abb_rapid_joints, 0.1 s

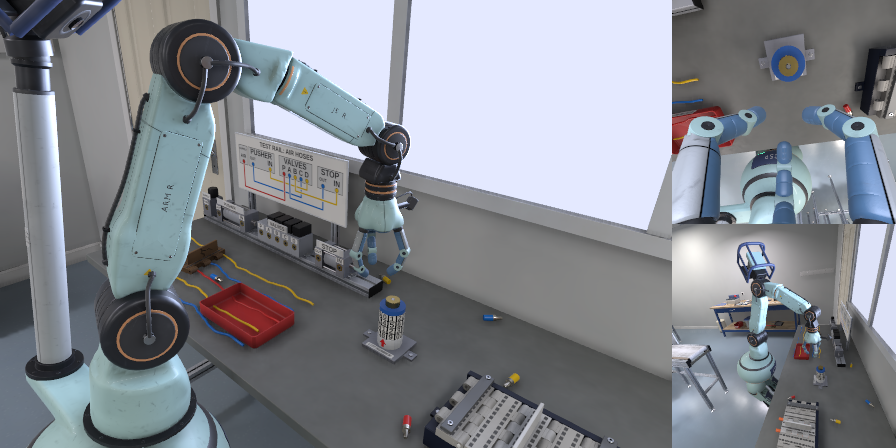R joints 19 5 107 3 60 111, 389 -137 220, -1 -1 -100, -66 -75 1, 44, tips 0 -30 147, 26 15 146, -26 15 147. Torso joints 262. Base. Camera -276 -576 655, 71 58 -40, 64 -77 2
MoveAbsJ [19.4,5.1,106.8,2.8,60.3,111.0], vmax, fine, tool0;
g_MoveTo 44.3;
Set_thumb [0.0,-30.2,147.0];
Set_index [26.2,15.2,146.5];
Set_middle [-25.8,15.4,146.9];
Set_torso [261.5];
Set_base [0.0,0.0,0.0];

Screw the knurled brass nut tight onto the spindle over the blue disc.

Stop;
